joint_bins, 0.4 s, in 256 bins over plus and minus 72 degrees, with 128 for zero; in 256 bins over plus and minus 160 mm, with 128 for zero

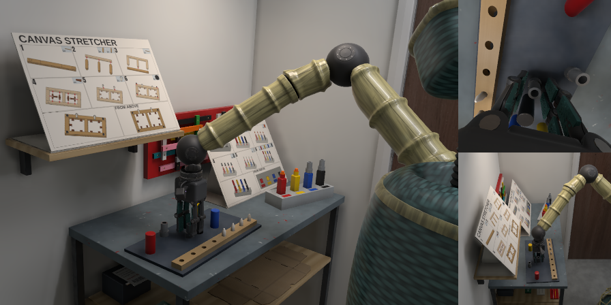R joints 130 10 41 97 -46 -55 -50, 741 22 843, 0 -1 -100, 97 24 -1, 36. Torso joints 468. Base. Camera -167 715 1368, 71 -65 -25, -66 -75 5

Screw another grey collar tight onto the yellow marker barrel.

128 128 128 128 128 128 128 5 128 128 128 128
